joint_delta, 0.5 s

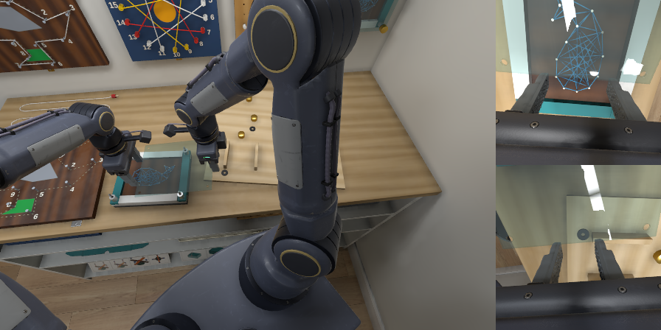R joints -28 28 -23 115 -18 46 -37, 393 -188 95, -4 -7 -100, 84 -54 0, 40. L joints -7 56 25 81 -42 63 -75, 517 16 71, -2 -4 -100, -84 54 0, 72. Torso joints 511. Base. Head -36 58. Camera 29 -41 690, 43 -31 -85, -59 -81 0

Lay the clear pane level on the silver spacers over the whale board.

R526487513517520455472500 L473485495499496522519499 B500500500 E500500
